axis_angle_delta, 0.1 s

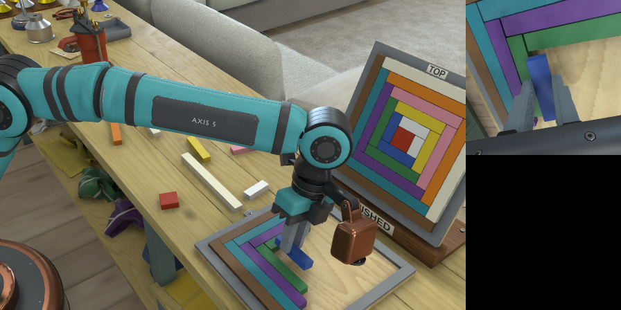R 708 -560 60, -23 -2 -97, 96 13 -23, 20. Base. Camera 329 -1047 719, 37 71 -60, 88 -47 -1

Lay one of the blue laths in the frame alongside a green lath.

position: 0.0 -0.3 -0.3; rotation: -0.90 0.39 -0.20 0.4; gripper: 0.0
base: 0.0 0.0 0.0
